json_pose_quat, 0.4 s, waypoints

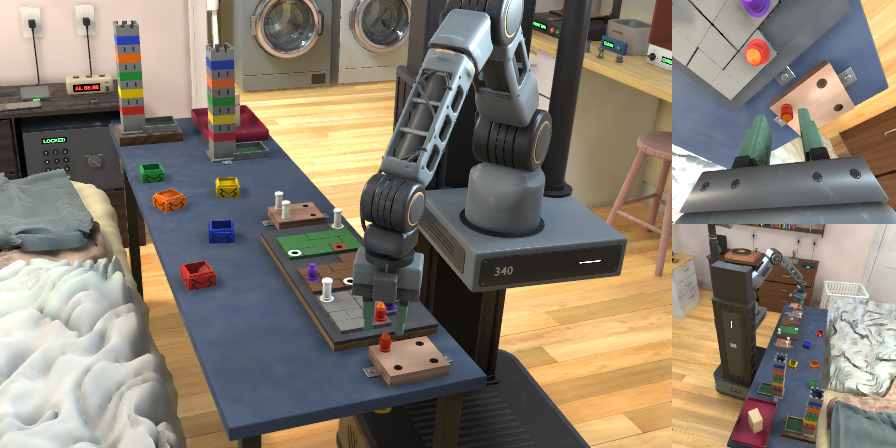R 359 -332 68, 0 0 -100, 42 91 0, 35. Base. Camera 1347 -699 707, -87 25 -42, 27 96 3
{"arm": {"position": [0.359, -0.332, 0.068], "rotation": [0.001, -0.214, -0.977, 0.002], "gripper": 0.035}, "base": [0.000, 0.000, 0.000]}

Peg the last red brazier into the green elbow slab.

{"arm": {"position": [0.364, -0.330, 0.035], "rotation": [0.000, -0.214, -0.977, 0.000]}}
